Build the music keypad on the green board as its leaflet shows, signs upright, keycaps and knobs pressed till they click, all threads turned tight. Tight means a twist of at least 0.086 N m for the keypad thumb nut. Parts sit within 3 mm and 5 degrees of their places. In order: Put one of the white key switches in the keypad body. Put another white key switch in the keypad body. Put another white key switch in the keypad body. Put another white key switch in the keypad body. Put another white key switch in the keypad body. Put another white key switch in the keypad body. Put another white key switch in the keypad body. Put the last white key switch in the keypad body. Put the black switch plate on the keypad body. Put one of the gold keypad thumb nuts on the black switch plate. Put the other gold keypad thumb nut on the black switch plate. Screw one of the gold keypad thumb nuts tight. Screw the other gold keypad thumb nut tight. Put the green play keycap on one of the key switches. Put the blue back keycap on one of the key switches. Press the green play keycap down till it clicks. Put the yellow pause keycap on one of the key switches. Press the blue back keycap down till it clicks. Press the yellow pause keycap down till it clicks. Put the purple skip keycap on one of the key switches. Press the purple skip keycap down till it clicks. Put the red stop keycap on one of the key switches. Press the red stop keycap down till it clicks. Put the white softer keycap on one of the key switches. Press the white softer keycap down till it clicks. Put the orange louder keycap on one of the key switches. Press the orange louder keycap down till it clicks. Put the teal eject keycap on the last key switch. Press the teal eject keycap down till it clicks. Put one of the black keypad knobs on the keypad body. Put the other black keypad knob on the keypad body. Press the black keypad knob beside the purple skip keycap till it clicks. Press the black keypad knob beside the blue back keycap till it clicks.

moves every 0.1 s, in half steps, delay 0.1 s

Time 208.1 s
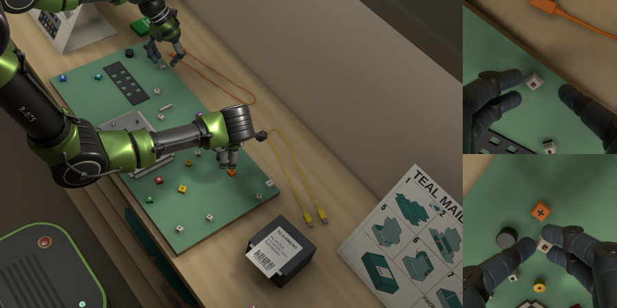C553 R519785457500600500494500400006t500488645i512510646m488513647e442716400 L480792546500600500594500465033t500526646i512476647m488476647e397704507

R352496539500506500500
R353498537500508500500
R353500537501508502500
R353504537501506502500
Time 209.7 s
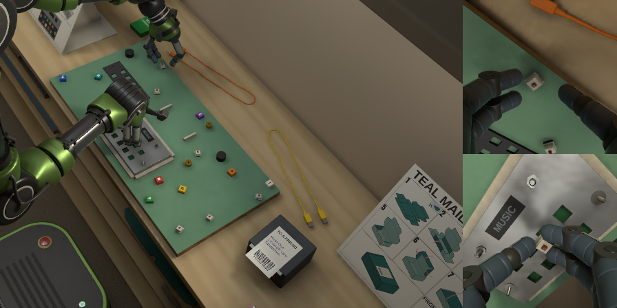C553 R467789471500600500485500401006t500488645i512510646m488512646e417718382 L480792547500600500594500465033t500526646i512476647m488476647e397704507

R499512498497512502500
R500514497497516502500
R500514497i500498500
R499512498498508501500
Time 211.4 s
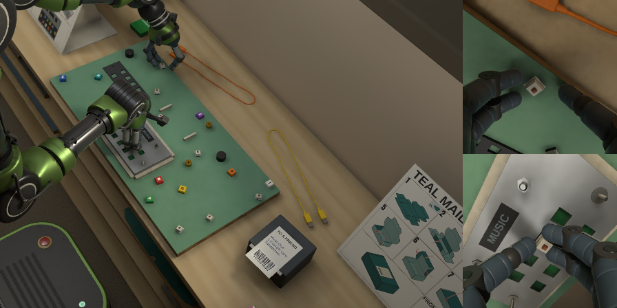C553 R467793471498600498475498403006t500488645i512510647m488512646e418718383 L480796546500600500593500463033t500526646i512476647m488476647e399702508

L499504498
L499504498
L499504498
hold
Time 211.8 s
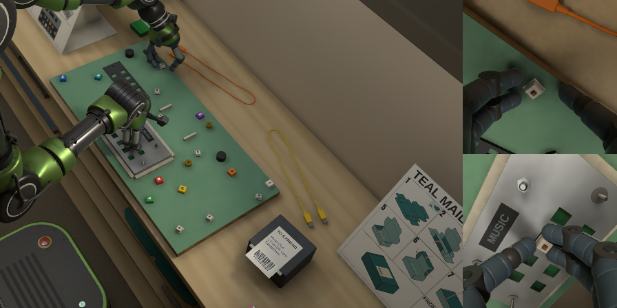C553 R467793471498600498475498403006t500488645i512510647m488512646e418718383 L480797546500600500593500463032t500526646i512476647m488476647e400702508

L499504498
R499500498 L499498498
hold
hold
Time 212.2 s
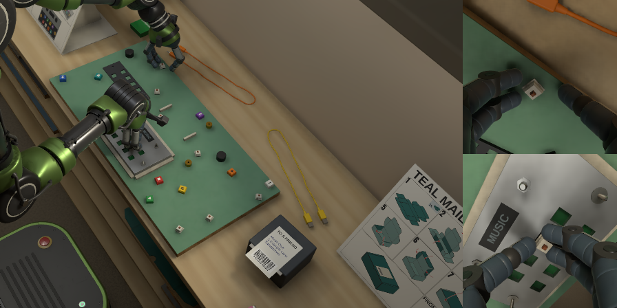C553 R467793471498600498475498403006t500488645i512510647m488512646e418718383 L480797546500600500593500463032t500525646i512476647m488476647e400702509

hold
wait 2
Rt500502499m500497498 L496498498t500495500i500505500m500505500
Rt500501500i500499500m500499500 L495498496
Rt500499500i500501500m500501500 Lt500495500i500505500m500505500
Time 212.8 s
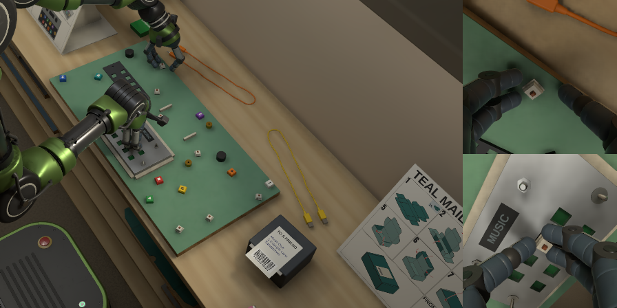C553 R467793471498600498475498403006t500488645i512510647m488512646e418718383 L480797546500600500593500463031t500525646i512477647m488477647e400702508

Rt500497500i500503500m500502500 Lt500495500i500505500m500505500
Rt500496500i500504500m500503500 Lt500495500i500505500m500505500
R500498500t500495500i500505500m500504500 Lt500495500i500505500m500505500
R500490500m500503500 Lt500495500i500505500m500505500
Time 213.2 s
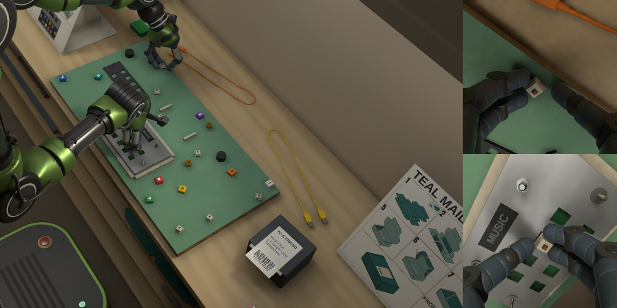C553 R467793471498600498475497403011t500486645i512512647m488515646e418718383 L479797546500600500593500463018t500518646i512483647m488483647e399702508

R500480500t500496500i500503500m500501500 Lt500495500i500505500m500505500
R499468498t500499500i500503500 Lt500495500i500505500m500505500
R497462500i500502500 L497496500t500499500i500505500m500502500
R497470500i500501500 L497492500t500497499i500502499m500502499
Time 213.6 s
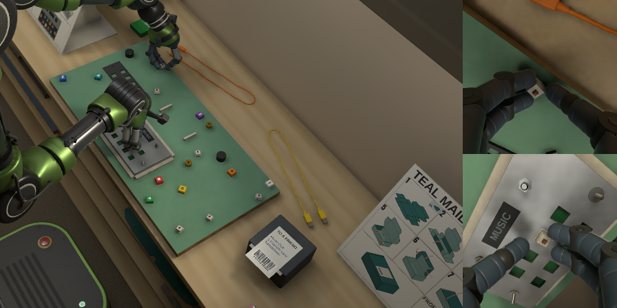C553 R467790471498600498476498403018t500482645i512516647m488517647e418718383 L479797546500600500593500463008t500514646i512488647m488488647e399702508

L499486498t500494497i500504498m500504498
L499472498i500503498
R499498498 L499464498t500493497i500504498m500505498
L498470497t500494498i500505498
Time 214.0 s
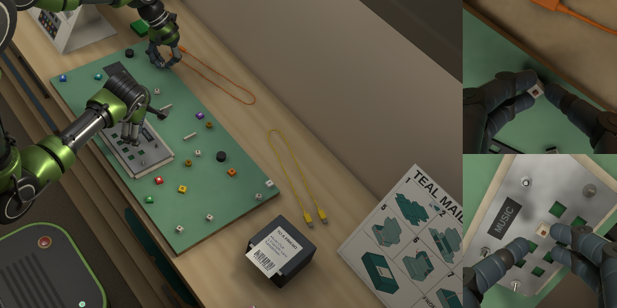C553 R467787471498600498475497403018t500482645i512517647m488517646e417718383 L479794546500600500593500463007t500512645i512489647m488489647e397704507

hold
hold
hold
hold
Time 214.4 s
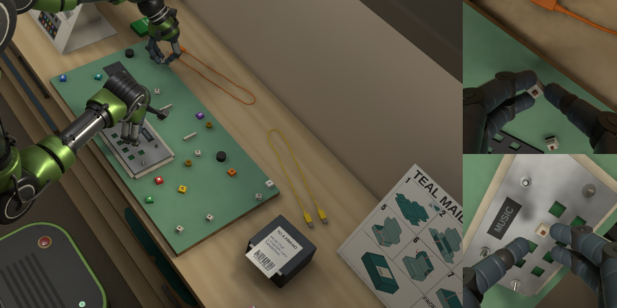C553 R467786471498600498475497403018t500482645i512517647m488517646e417718383 L479791546500600500593500463006t500512645i512489647m488489647e396705506

R514492482500496500500t500493501i500507500m500507500 L493482480500510500500
R534484462502490499500 L488466457500524500500
R566486428502482499500t500494500m500506500 L478462417500544500500
R593492401502474499500 L471468384500560500500
R610496383502468499500 L465482364500572500500
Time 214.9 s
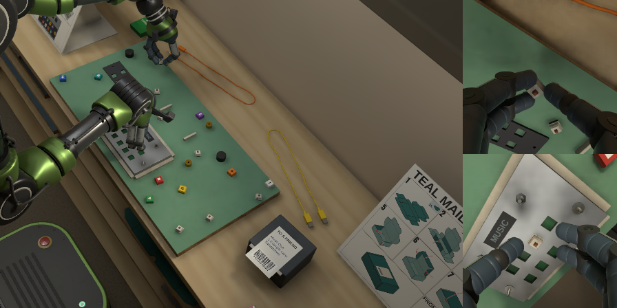C553 R474785464498600498482498402031t500475646i512524647m488524647e415718382 L477786538500600500586500449006t500512645i512489647m488489647e390709500

R618498377502466499500 L465490356498578501500
R619502376500466497500 L464496355498580501500
R619510376500466497500 L464500355498578501500
R621520377500464497500 L463500353498578501500
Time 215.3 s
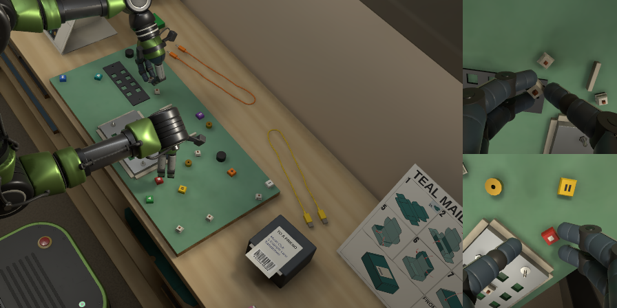C553 R491785445499600499499499400033t500475645i512524647m488524647e417718386 L472785516500600501560500420006t500512645i512489647m488489647e385713493

R615530379502466499500 L463502353498578501500
R596532398500472500500 L463508353498580501500
R570528423499480498500 L463516358498576501500
R539518456497488500500 L469522381498564501500
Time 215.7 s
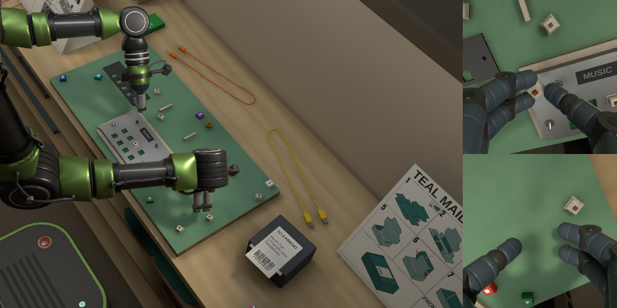C553 R511789426500600501518501402033t500475645i512524647m488524647e430718391 L466785492500600501518501402006t500512645i512489647m488489647e381715485

L475524414497548500500
L484518452497528500500
L492508479
hold
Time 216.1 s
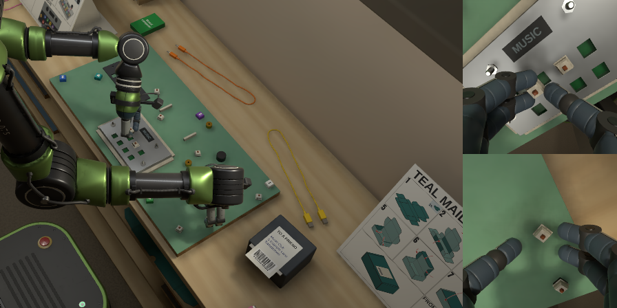C553 R516792420500600500523500403033t500475645i512524647m488524647e436717391 L462789475500600501487501401006t500512645i512489647m488489647e380715481

L499500498498500501500
hold
hold
L497498500
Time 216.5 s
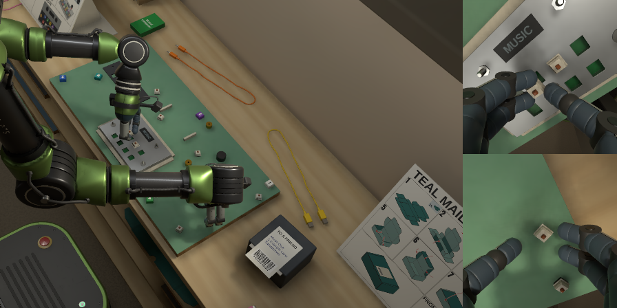C553 R516792420500600500523500403033t500475645i512524647m488524647e436717391 L462789474500600500485500401006t500512645i512489647m488489647e381715481

L497500500
L496506501500498500500
L497510500
L498512501502496499500
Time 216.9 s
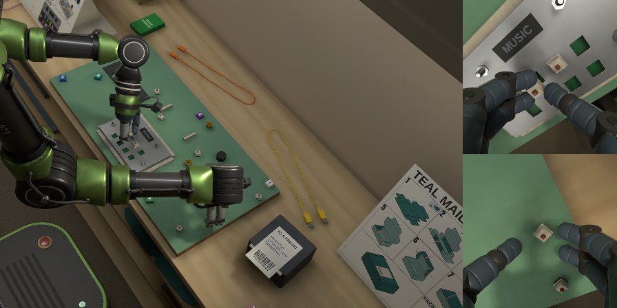C553 R516792420500600500523500403033t500475645i512524647m488524647e436717391 L462790474499600500486500401006t500512645i512489647m488489647e381715481

L498512501
L497514500
L497510500
L497506500500500500500
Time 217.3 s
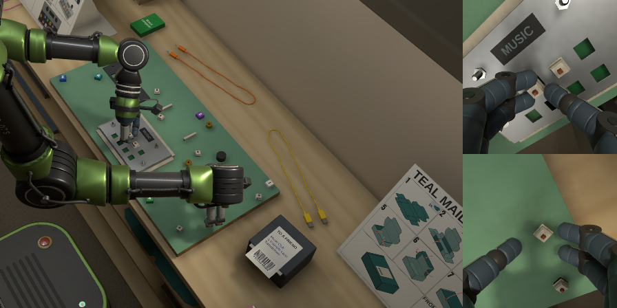C553 R516792420500600500523500403033t500475645i512524647m488524647e436717391 L462793474500600500487500401006t500512645i512489647m488489647e381715481

hold
hold
R498510501t500501500i500498500m500498500 Lt500495499
R498520504t500504500i500494500m500495500 Lt500498499i500502499m500502499
R498526504 Lt500501500i500499500m500499500
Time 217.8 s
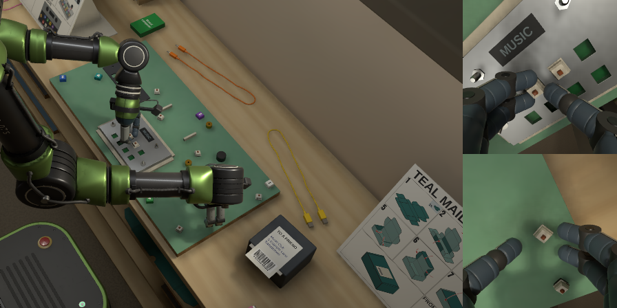C553 R516793420500600500523500403030t500476645i512522647m488522647e437717391 L462793474500600500487500401006t500512645i512489647m488488647e381715481

R497524502t500504500i500494500m500495500 Lt500502500i500498500m500498500
Rt500504500i500494500m500495500 Lt500503500i500497500m500497500
Rt500504500i500494500m500495500 L497498500t500505500i500496500m500496500
Rt500504500i500494500m500495500 L497492500i500496500m500496500
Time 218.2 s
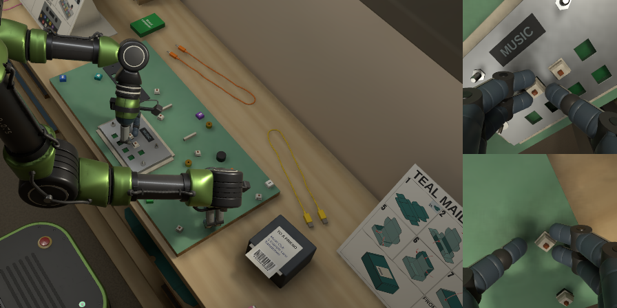C553 R516796421500600500523500403018t500481645i512515647m488516647e437717391 L462793474500600500487500401012t500515645i512486646m488486647e381715481

Rt500504500i500494500m500495500 L497482500t500504500
Rt500504500i500494499m500495500 L498468501
Rt500504500i500494499m500495500 L498462501
R498492501t500504500i500494500m500495500 L497470500
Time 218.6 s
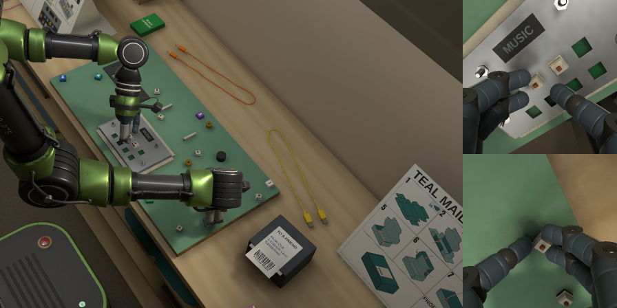C553 R516796421500600500523500403008t500485645i512509647m488511647e437717391 L462789474500600500487500401018t500519645i512483647m488483647e380715481

R498486501t500501499i500499499m500499499
R498474501t500504498i500498498m500497498 L497494500
R497466500t500505498i500498498m500496498
R497470500t500506498i500497499
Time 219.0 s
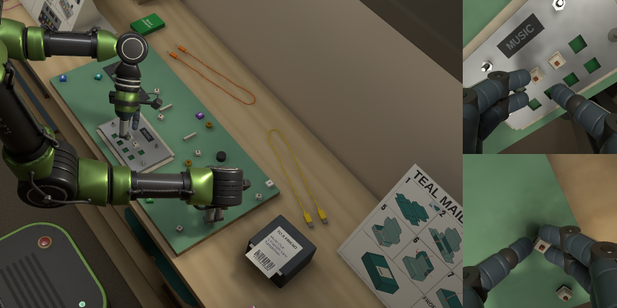C553 R516794421500600500523500403007t500486645i512508646m488511647e437717391 L462787474500600500487500401018t500519645i512483647m488483647e380715481

hold
Rm500495498
Rt500504499
hold
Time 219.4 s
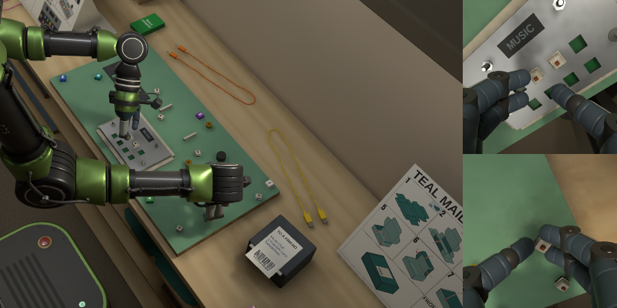C553 R516791421500600500523500403006t500487645i512508646m488511647e436717391 L462787474500600500487500401018t500519645i512483647m488483647e380715481

hold
R482482513502488499500 L504490519500488500500t500507500i500492500m500493500
R464466532502474499500 L511484542500474500500
R433462560500452500500 L525486581500450500500i500494500
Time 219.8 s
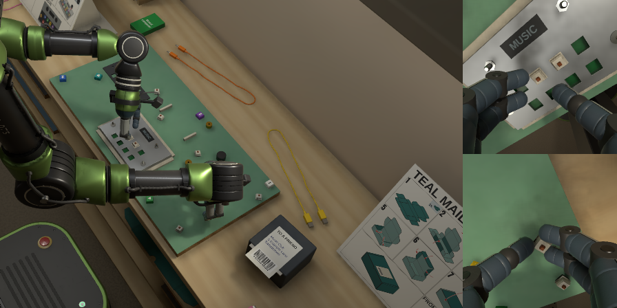C553 R515790422500600500526500404006t500486645i512508646m488511646e436717391 L462786476499600500490500400025t500522645i512480647m488480647e380715481

R408468584500434500500 L535492611500430500500
R390482600500422500500 L542500633499416498500
R386490605500418500500 L545508641500410497500
R383496607500416500500 L545520641502408499500
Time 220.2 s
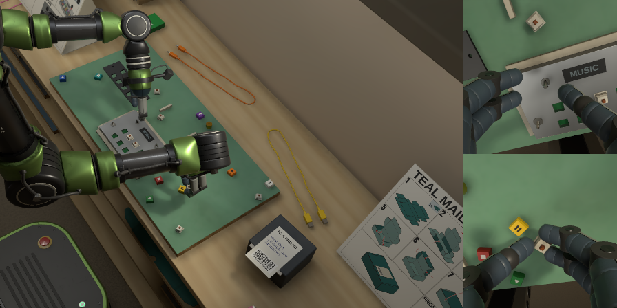C553 R500785436501600500560500420006t500486645i512508646m488511646e430718392 L469785494499600499530500405032t500526645i512476647m488476647e382715485

R383500607501416502500 L545530636502412499500
R382508606501416502500 L537532612502426499500
R387516602501418502500 L528528584503446498500
R406522585501432502500 L515518546503468498500
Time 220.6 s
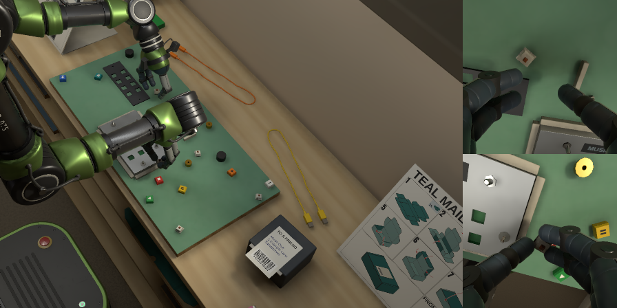C553 R481786454501600500591499458006t500486645i512508646m488511646e428718394 L476790516499600499571500430032t500526645i512476647m488476647e388712493

R430522563501450502500 L506508521
R458516534501472502500
R479508516
R492502503501496502500
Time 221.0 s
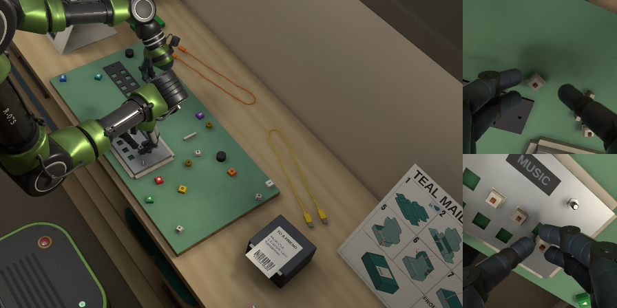C553 R469789464501600500599499485006t500486645i512508646m488511646e429718398 L477792520500600500578500437032t500526645i512476647m488476647e389711494

hold
hold
hold
R500502500500502500500
R500506500500508500500
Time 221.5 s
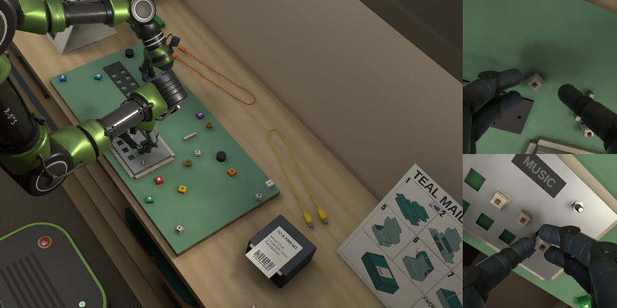C553 R469789464500600500599500485006t500486645i512508646m488511646e430718398 L478792520500600500578500437032t500526645i512476647m488476647e389711494

R503510500498512501500
R503512500498516501500
R503512500498514501500
R502510499
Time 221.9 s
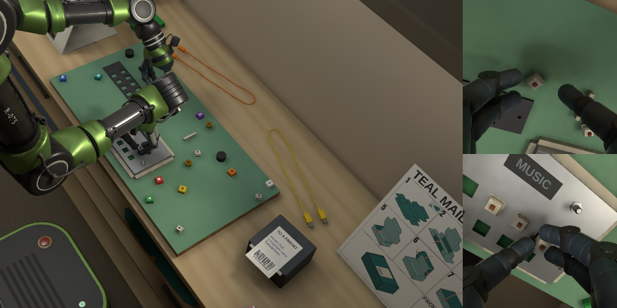C553 R470791465499600499598500478006t500486645i512508646m488511646e430718398 L478792520500600500578500437032t500526645i512476647m488476647e389711494

R500508500
R499508498
hold
hold
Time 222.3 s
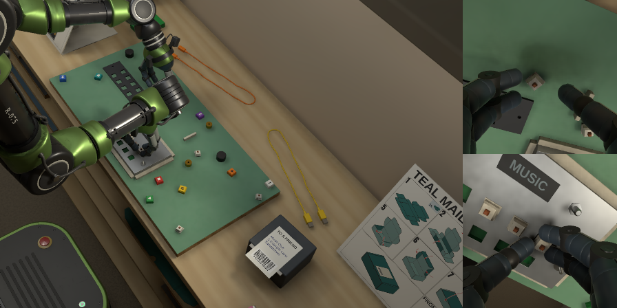C553 R470793465499600499597501476006t500486645i512508646m488511646e430718399 L478792520500600500578500437032t500526645i512476647m488476647e389711494

hold
Rt500503498i500498499m500497499 L498510497t500496500i500505500m500505500
Rt500501500i500499500m500499500 L498522497
Rt500499500i500501500m500501500 L496528495t500496500i500505500m500505500
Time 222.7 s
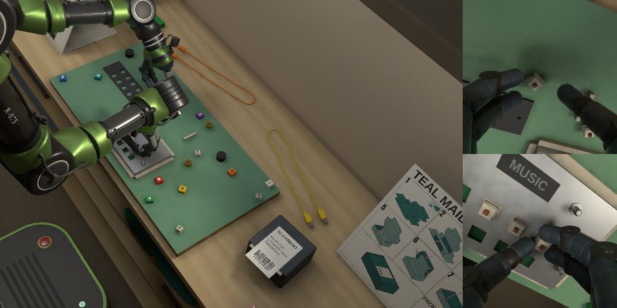C553 R470793465499600499597501476006t500486645i512508646m488511646e430718399 L477793520500600500578500437029t500524645i512478647m488478647e389711494

R497500500t500497500i500503500m500503500 L498524497t500496500i500505500m500505500
Rt500496500i500504500m500504500 L498514497t500496500i500505500m500505500
Rt500496500i500505500m500505500 L499506498t500496500i500505500m500505500
R499492498t500496500i500505500 Lt500496500i500505500m500505500
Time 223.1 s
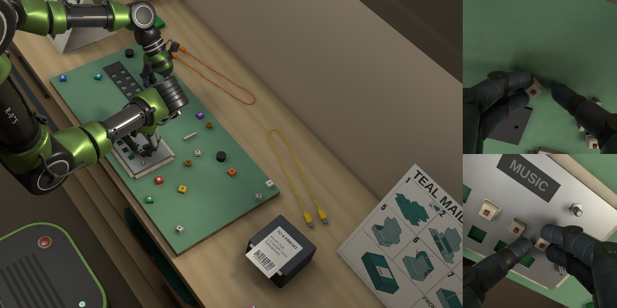C553 R470793465499600499597501476013t500483645i512511646m488514646e430718399 L477797520500600500578500437017t500518645i512484647m488485647e391710495

R499482498m500504500 Lt500496500i500505500m500505500
R499468498t500499500i500505500m500502500 Lt500496500i500505500m500505500
R499462498t500501500 Lt500496501i500505500m500505500
R499470498 L497494500t500501500i500501500m500501500
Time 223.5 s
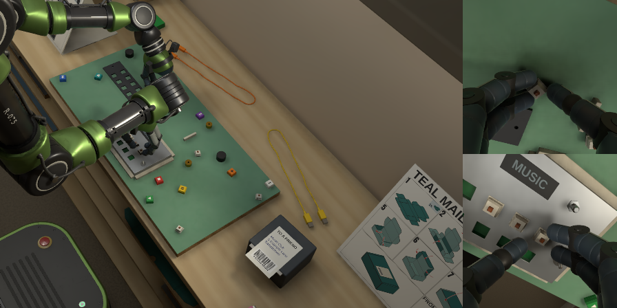C553 R470789465499600499597500476020t500480645i512516646m488517646e430718398 L477797520500600500578500437008t500515646i512489647m488489647e391710495

L497488500t500497499i500503499m500503499
L497474500t500495497i500504498m500504498
L499464498
L499470498t500494498i500504498m500505498
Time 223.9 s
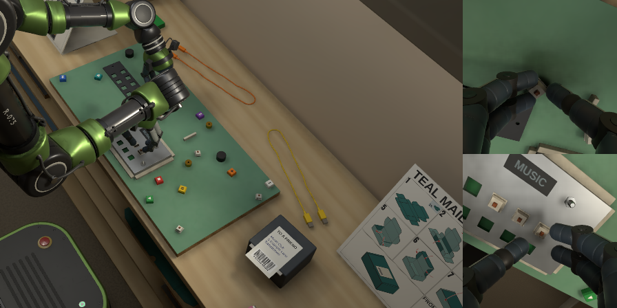C553 R470787465499600499597501476019t500481645i512517646m488517646e429718398 L477794520500600500578500437007t500514645i512490647m488490647e390710495

hold
hold
hold
hold
R505490486500488500500t500493500i500507500m500507500 L490482483498512501500
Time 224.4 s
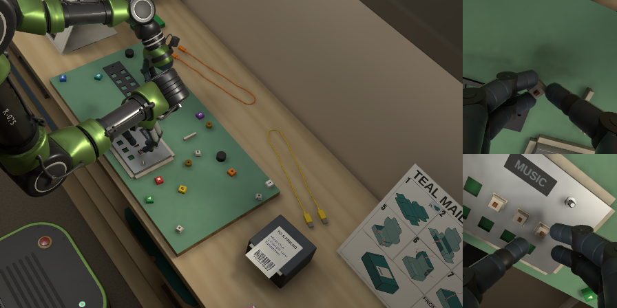C553 R470787465499600499597501476019t500481645i512518646m488517646e429718398 L477791520500600500578500437006t500514645i512490646m488490647e389711494

R511484472503472498500 L480466463500526500500
R524480445513454480500 L465460429500552500500
R533482420522438463500 L450466403500572500500
R538486404523420450500 L441476384498586501500
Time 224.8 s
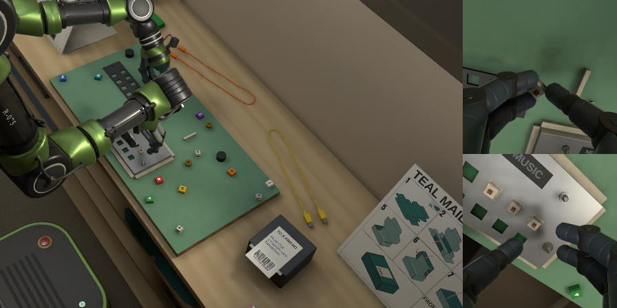C553 R473785459505600504600496493032t500475645i512524646m488524647e425718393 L474787513500600500564500424006t500514645i512490646m488490647e384713490

R542488399514404449500 L438488377498590501500
R544492402498388454500 L438504377498592501500
R548494404481378462500 L441516382498590501500
R549500406468376477500 L451524402498576501500
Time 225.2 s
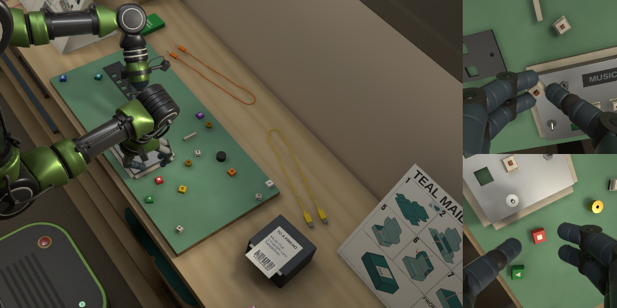C553 R480783445524595520588470538033t500474645i512524646m488524647e416718385 L465785495500600501524501403006t500514645i512490646m488490647e379715485

R549504406457380492500 L463524428498556501500
R549512406451392512500 L477518460498532501500
R552520406451402524500 L487508480
R552530406458410524500
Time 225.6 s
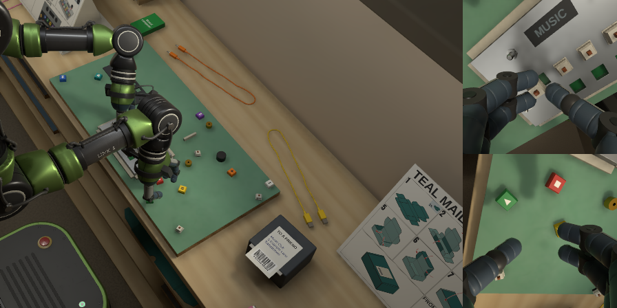C553 R489784427514598514532482593033t500474645i512524646m488524647e418718387 L458789481500600500487500401006t500514645i512490646m488490647e377716482

R551538407470414520500 L496500498498502501500
R539536421483426510500
R527530440491442504500
R515518466496464498500
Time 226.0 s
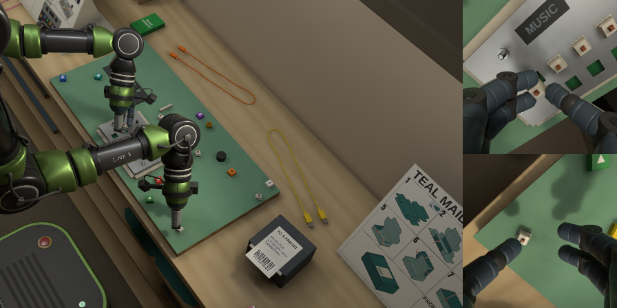C553 R497790412499600502487498599033t500474645i512524646m488524647e420718388 L458789480499600500485500401006t500514645i512490646m488490647e377716482

R506510485
hold
hold
L500500500
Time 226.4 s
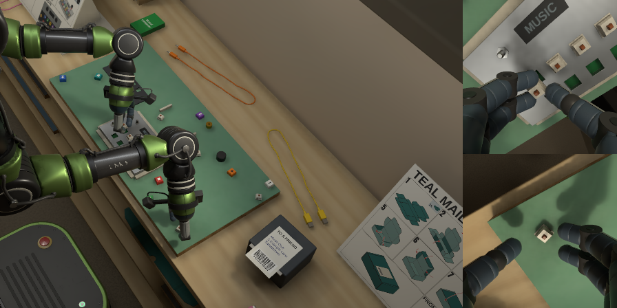C553 R498792409500600500475499597033t500474645i512524646m488524647e419718388 L458789480499600500485500401006t500514645i512490646m488490647e377716482

hold
R497498500500500500500 L499502498
L497506500
L498510501503498500500
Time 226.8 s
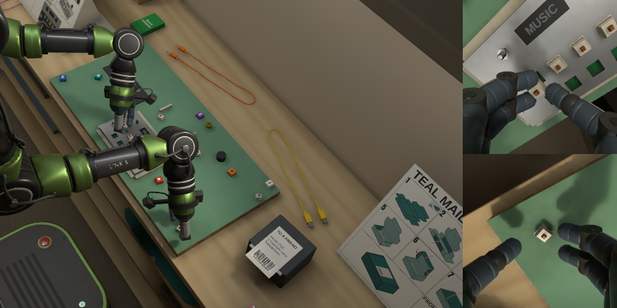C553 R498792409500600500475500597033t500474645i512524646m488524647e419718388 L458789480499600500485499401006t500514645i512490646m488490647e378716482

L498512501
L498512501
L498512501
L498512501
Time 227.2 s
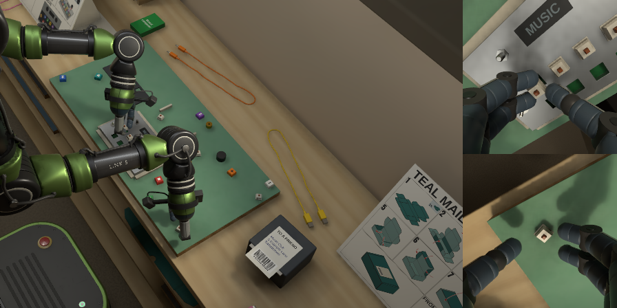C553 R498792409500600500475500597033t500474645i512524646m488524647e419718388 L458791480499600501486501401006t500514645i512490646m488490647e378716482

hold
hold
hold
hold
hold
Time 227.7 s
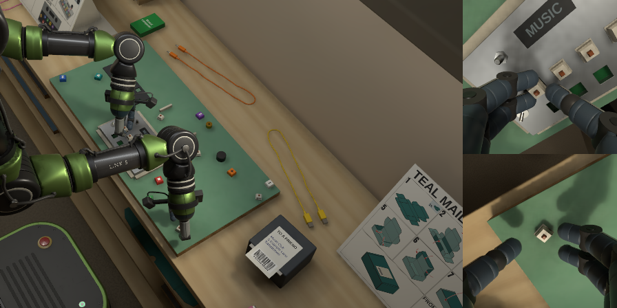C553 R498792409500600500475500597033t500474645i512524646m488524647e419718388 L458793480499600501486501401006t500514645i512490646m488490647e378716482

R499510498t500504500i500496500m500495500 Lt500498499i500502499m500502499
R498522497 Lt500499500i500501500m500500501
R498528497t500504500i500496500m500495500 L499502498t500502500i500498500m500498500
R499524498500502500500t500504500i500496500m500495500 Lt500503500i500497500m500497500
R499514498t500504500i500496500m500495500 Lt500504500i500496500m500495500
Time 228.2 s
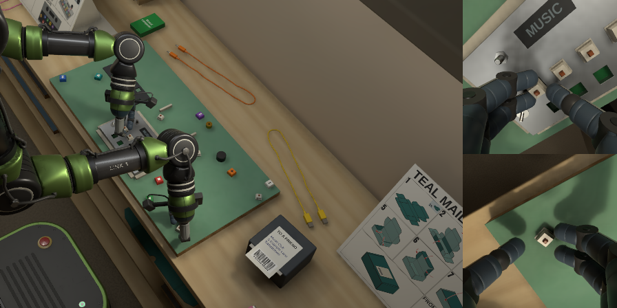C553 R498795409500600500475500597025t500478645i512521646m488520647e419718388 L458793480499600501486501401008t500514645i512489647m488489647e378716482

Rt500504500i500496500m500495500 L497500500t500504500i500496500
R497502500t500504500i500496500m500495500 L497492500t500504500i500496500m500496500
Rt500504500i500496500m500495500 L497482500m500497500
Rt500504500i500496500m500495500 L498468501t500500501i500497500m500497500
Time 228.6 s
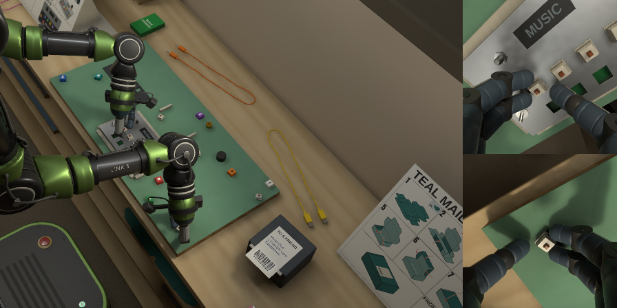C553 R499797409500600500476500597015t500483645i512516646m488514647e420718388 L458792480499600501486501401017t500519645i512485646m488485647e378716482

R497498500t500504500i500496500m500495500 L497462500
R497494500t500504500i500496500m500495500 L497470500m500499500
R497488500t500499500i500500501m500499500
R499474498t500503499i500498499m500498499
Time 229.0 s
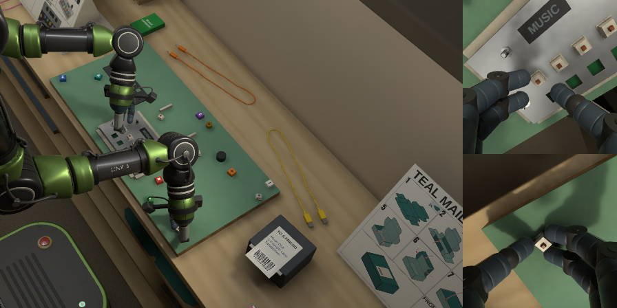C553 R498797409500600500476500597008t500486645i512513647m488510647e420718388 L458787480499600501486501401019t500519646i512483646m488483647e377716482

R499464498t500505498i500496498m500497498
R497470500
Rt500505498i500496498m500497499
R498494501
